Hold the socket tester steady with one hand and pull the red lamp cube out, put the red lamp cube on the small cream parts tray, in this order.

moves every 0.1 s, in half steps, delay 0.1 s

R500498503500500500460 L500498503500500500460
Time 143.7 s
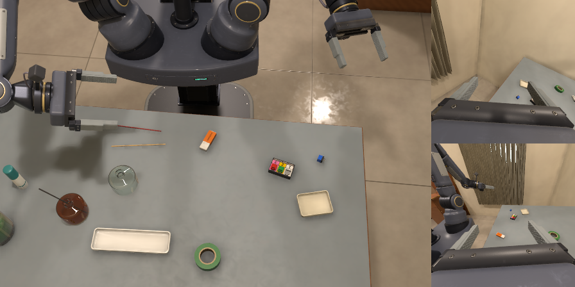C560 R439692390594531512512502401110e384642455 L581712428525530408407481469110e527627490

R510502501500502503460 L494500494500508497460
R524508502501506507460 L485504484504520493460
R540512500501508510500 L479508473506528489500
R548516500500510511500 L476510467507532487461
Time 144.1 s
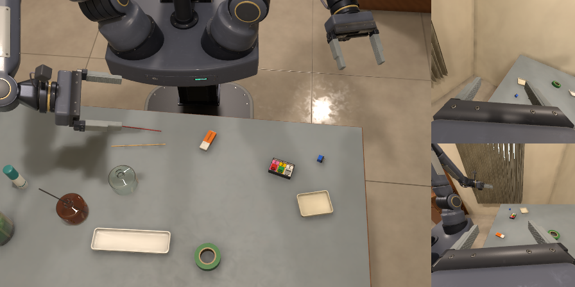C560 R443694390593535509508503400100e385640456 L579712424515532406403486480083e530628489

R548520500500510511460 L475512466507536487500
R551522500501510513460 L473512465507536487500
R550524499501510513460 L475512466507534487500
R548524500501510513460 L476512467507534487500
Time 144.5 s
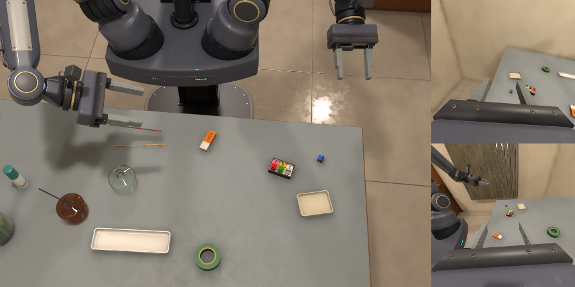C560 R453698390591542503502504400070e388639457 L574715417497536407400495501058e535629489

R547526502501512513460 L475514466507536487500
R548526503501512513465 L475516466507536487500
R547528502501510513500 L476516467506536486500
R547528502500510511500 L478516469506534486500
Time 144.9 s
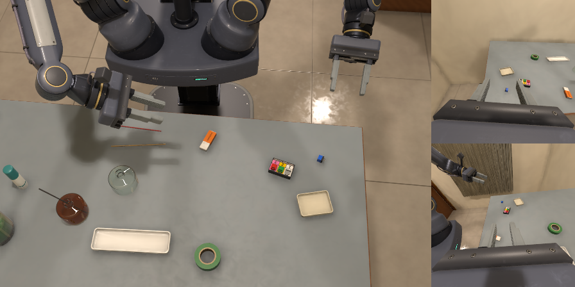C560 R463704389587550497493505400023e392637457 L569718410477542412404503527058e542631487

R545530500500510511500 L476516470507534487500
R544528502501510513500 L476516470507534487500
R544530502501510513500 L478518469507536487500
R544528502500512511500 L479518470507534487500
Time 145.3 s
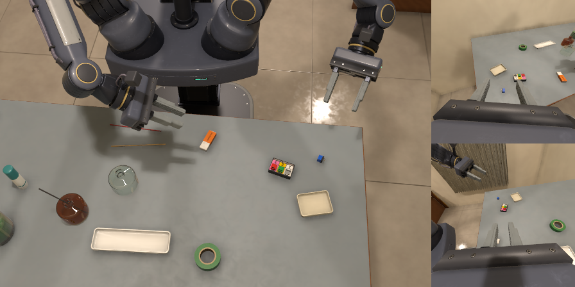C560 R473711389581558491486505401022e397637456 L564722402460549423415510551058e550634484

R544530502500510511500 L478518472507534487500
R541530502501510513500 L479518473507534487500
R540532500501510513500 L479518473507534487500
R542532500501510513500 L479518473506534486500
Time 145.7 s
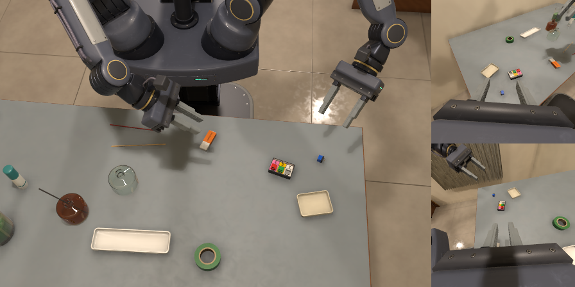C560 R483717389575565486478504403022e403637454 L560727396446557438432514572058e557638479

R542532500500510511500 L479520473506534486500
R540530500500510511500 L479520473507534487500
R540532500501510513500 L479520476507534487500
R541532502501512513500 L479522476507534487500
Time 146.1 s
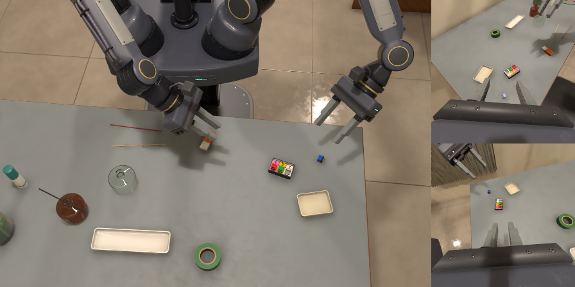C560 R492725389567571481470503405022e413637451 L556732390439566456454515588058e563643471

R540534500500510511500 L479522476507534487500e520530455
R540534500500510511500 L479522476506536486500e517532452
R540534500501508510500 L480524477506536486500
R540532500501506507500 L480524480507534487500
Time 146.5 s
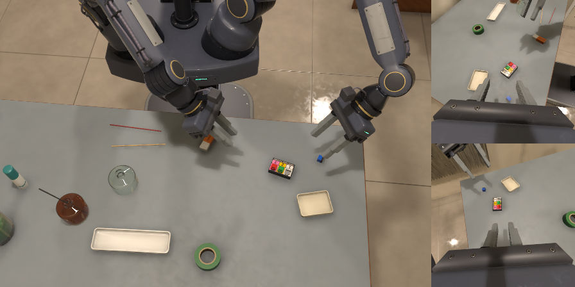C560 R502733388559578477463501407022e429639450 L551738384437574479484514598058e567651458

R540534500500504506500 L479526482507534487500
R541534499 L479526482506534486500
R541534499 L477528483506534486500
R540534497 L477530486506534486500
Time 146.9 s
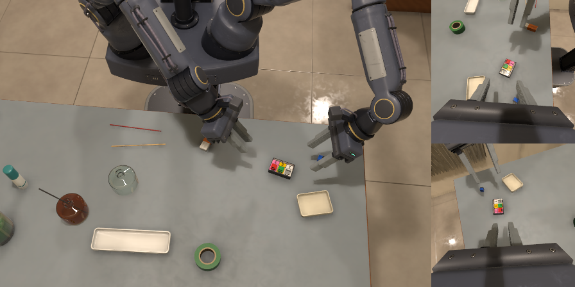C560 R510740388556579476461500408022e437643448 L548743380440580496507510599058e567656450

R537534497 L477530491507534487500
R534532497 L479528498507532487500
R527526496 L482524504506526489500
R520520497 L484518507504522490500
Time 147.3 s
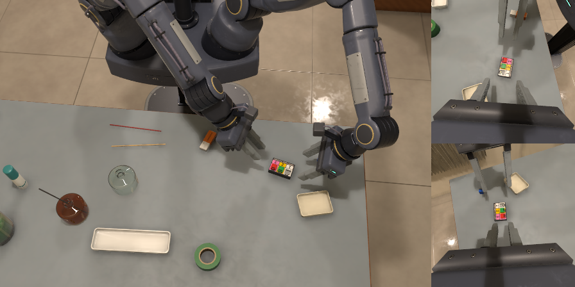C560 R518747386556579476461500408022e444648444 L543749378449585514531503595058e563662439

R513514499 L490510507503516494500
hold
L499498501
hold
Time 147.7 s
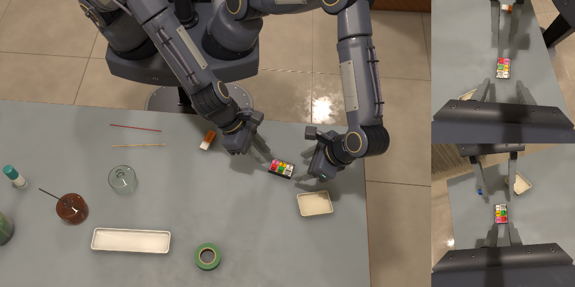C560 R521750386556579476461500408022e447651442 L542752379454586520539500592058e561663436

hold
hold
hold
R497496503 L496496504
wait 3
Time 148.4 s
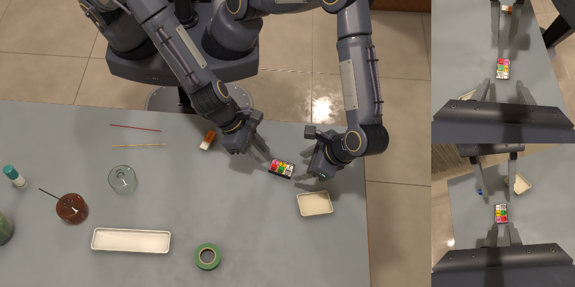C560 R520750386556579476461500408022e447651443 L542751379454586520539500592058e561663436

R507502496 L480508508499502499500
R518506490499502499500 L465520515
R523512489 L460530517
R521512490 L466536514
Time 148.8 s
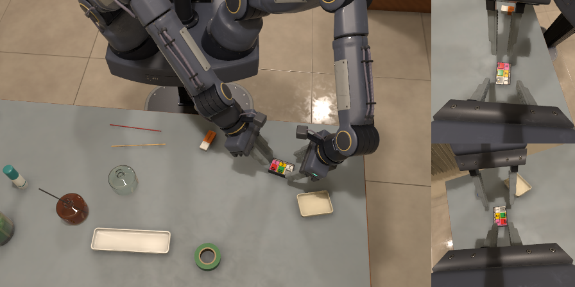C560 R523751384556579475460500408022e449652442 L537754381454587520540500592058e561662436

R516512493 L476534510
R508510497 L487524507
L494512506
R500500503
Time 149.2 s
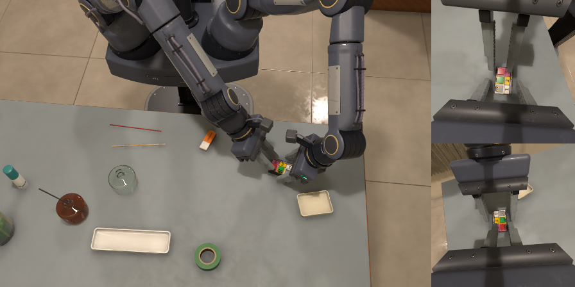C560 R526754383556579475460500408022e452656441 L533761382454587520540500592058e560664434

L499498501
hold
R499498501 L499498501500500500460
L499498501500500500460
L499498501500500500460
hold
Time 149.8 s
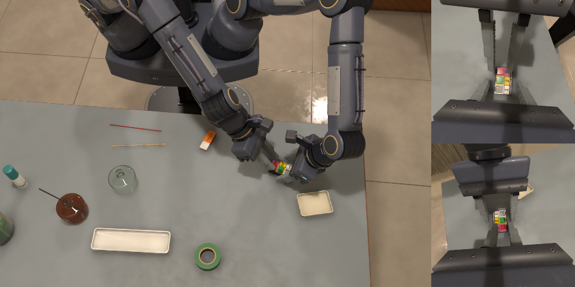C560 R526754383556579475460500408022e452656441 L533761382454587520540500592058e560664434

L499498501500500500460
L499498501500500500460
R499500501
R504510499 L497500503
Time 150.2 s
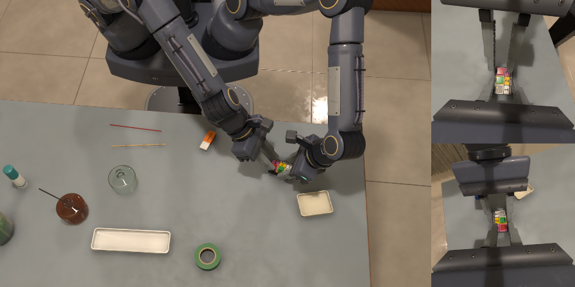C560 R526754383556579475460500408022e452656441 L533761382454587520540500592039e560664434

R507518496 L499502501
R506520497 L499504501
R501514499
R500508500
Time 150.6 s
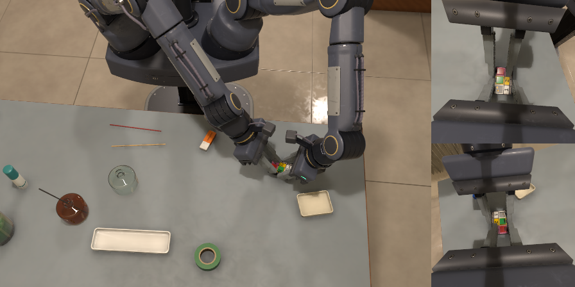C560 R528757382556579475460500408022e454659439 L533761382454587520540500592039e560664434

hold
hold
R499500501500500500478
hold
hold
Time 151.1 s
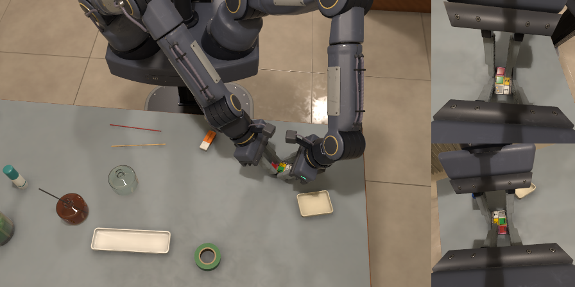C560 R528758382556579475460500408022e454659438 L533761382454587520540500592039e560664434

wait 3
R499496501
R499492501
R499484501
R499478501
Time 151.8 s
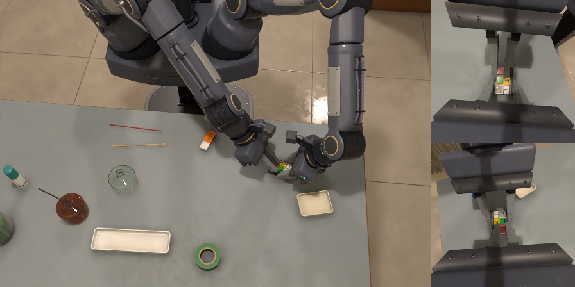C560 R528758382556579476460500408013e454659439 L533761382454586520540500592039e560664434

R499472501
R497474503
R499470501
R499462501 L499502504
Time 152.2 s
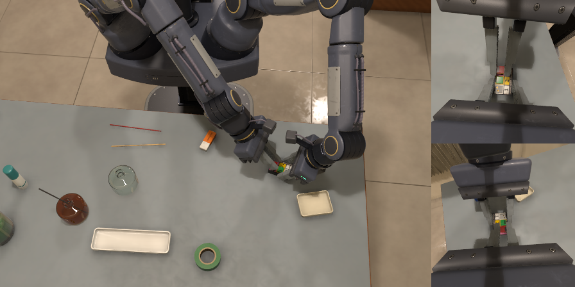C560 R528753382556579475460500408013e454657441 L533761382454587520540500592039e560664434

R499468501 L499500504
R499482501
L499500501
hold
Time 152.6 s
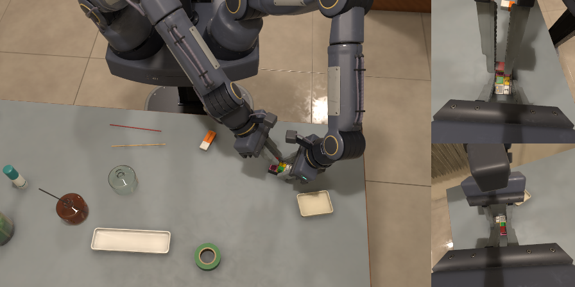C560 R528747382556579475460500408013e454654444 L533761382454587520540500592039e560664434

hold
L499500501499500499519
hold
hold
hold
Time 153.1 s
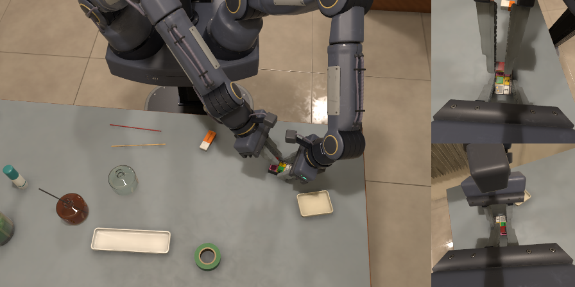C560 R528747382556579475460500408013e454654444 L533761382454587519540501592039e560664434

hold
hold
L504490501
L514474500
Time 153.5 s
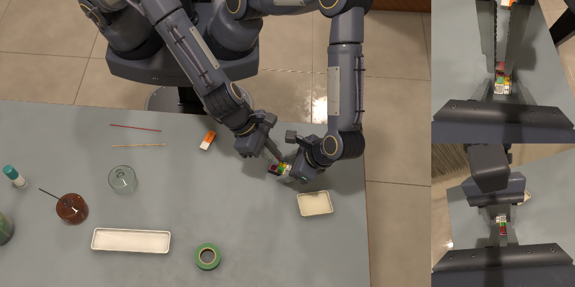C560 R528747382556579475460500408013e454654444 L533761382454587519540501592058e560664434

L533460496
L554450495e514498514
R510496490500504500500 L571450495
R530490468500510500500 L579454495
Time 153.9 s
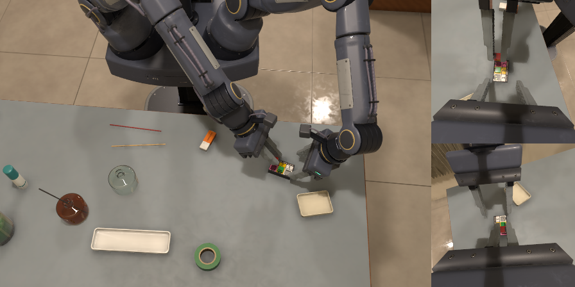C560 R528747382556579475460500408013e454654444 L542753381454587519540501592058e561662437

R550488445500516500500 L582458495
R563494430500518500500 L582462495
R568502424499516499500 L576466495
R570512425499514499500 L572470496
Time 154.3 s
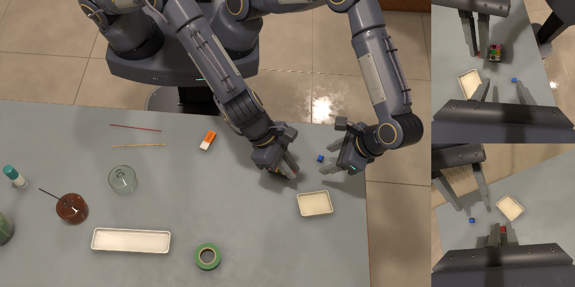C560 R539746369553579470450500413013e465663445 L560744379454587519540501592058e565664438

R560518435499512499500 L564474499
R543524455 L555478499
R524522473 L541482499
R509512489 L523490500
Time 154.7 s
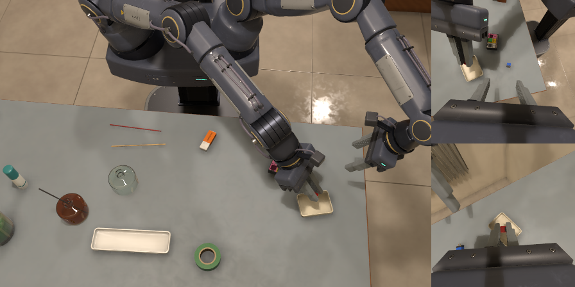C560 R551751357551579466445500417013e474685439 L573739378454587519540501592058e567669437

hold
hold
hold
R499514501
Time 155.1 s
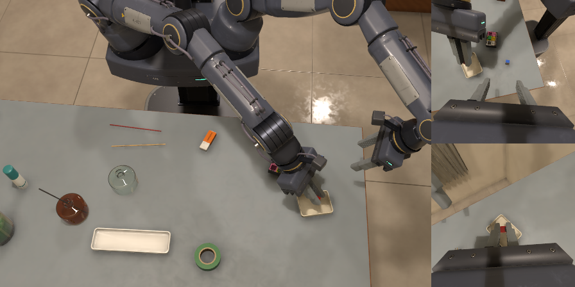C560 R552752356551579466445500417013e474689437 L575739378454587519540501592058e568670436

R499528501
R497528503
R497514503
R497506503
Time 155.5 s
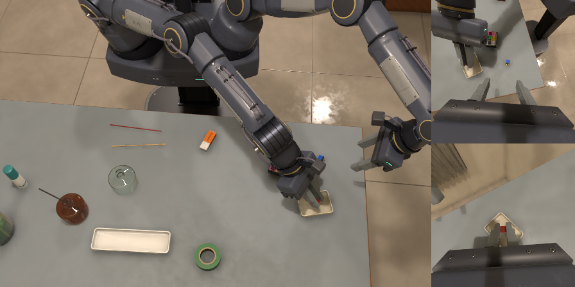C560 R552757356551579466445500417013e475692437 L575739378454587519540501592058e568670436

hold
hold
hold
R497498503500500500519
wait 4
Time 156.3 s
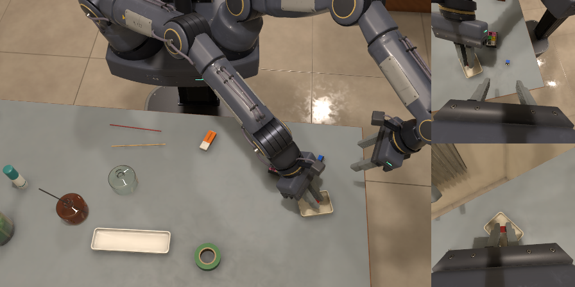C560 R552757356551579466445500417013e475692437 L575739378454587519540501592058e568670436

hold
hold
hold
R496486504
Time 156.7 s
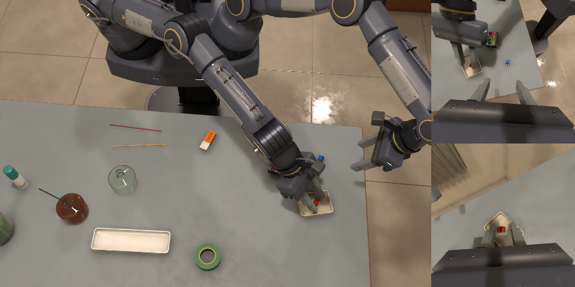C560 R552757356551579466445500417032e475692437 L575739378454587519540501592058e568670436

R490466507
R479442515
R464426530
R456422538
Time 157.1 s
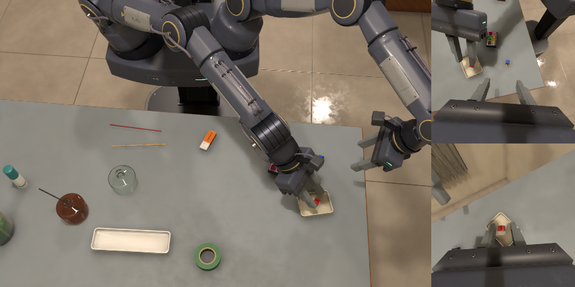C560 R550751357551579466445500417032e474685438 L575739378454587519540501592058e568670436

R453432538
R463456528
R482480515
hold
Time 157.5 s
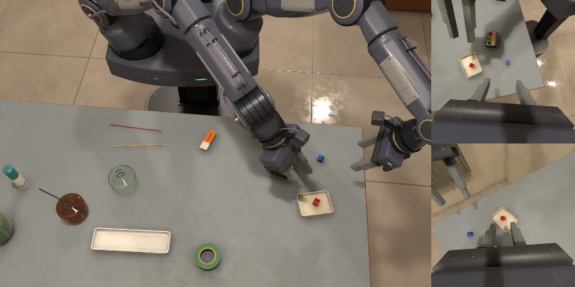C560 R541738364551579466445500417032e468666446 L575739378454587519540501592058e568671436

R499498501
hold
hold
hold
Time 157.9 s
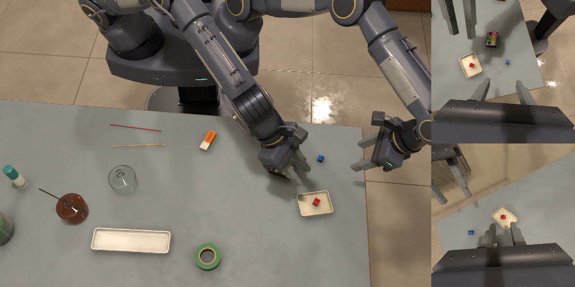C560 R541737365551579466445500417032e468665446 L575739378454587519540501592058e568671436

hold
hold
hold
hold
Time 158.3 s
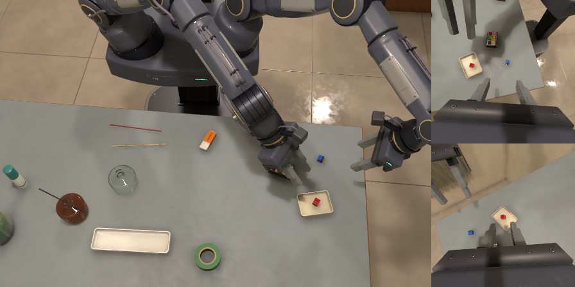C560 R541737365551579466445500417032e468665446 L575739378454587519540501592058e568671436

hold
hold
hold
hold
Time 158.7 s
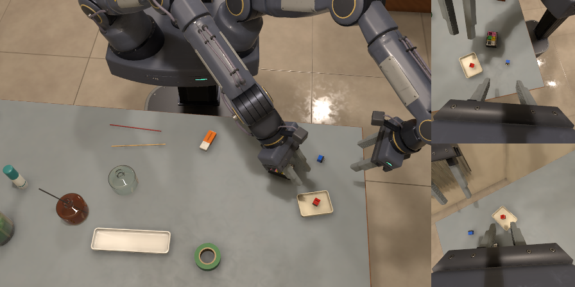C560 R541737365551579466445500417032e468666446 L575739378454587519540501592058e568671436

done
